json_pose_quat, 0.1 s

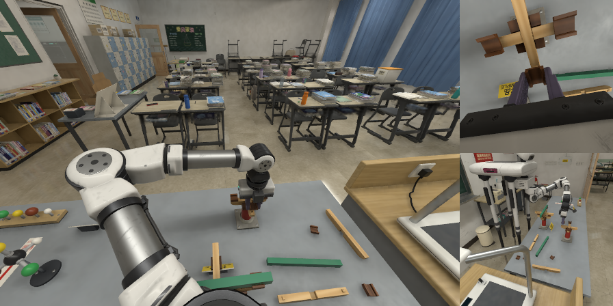R 585 -132 193, 0 0 -100, -2 -100 0, 29. Base. Camera 257 -10 682, 80 -9 -59, -11 -99 0
{"arm": {"position": [0.585, -0.132, 0.193], "rotation": [0.000, 1.000, -0.008, 0.001], "gripper": 0.029}, "base": [0.000, 0.000, 0.000]}

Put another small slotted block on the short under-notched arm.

{"arm": {"position": [0.586, -0.130, 0.191], "rotation": [0.001, 1.000, -0.004, 0.003], "gripper": 0.000}}
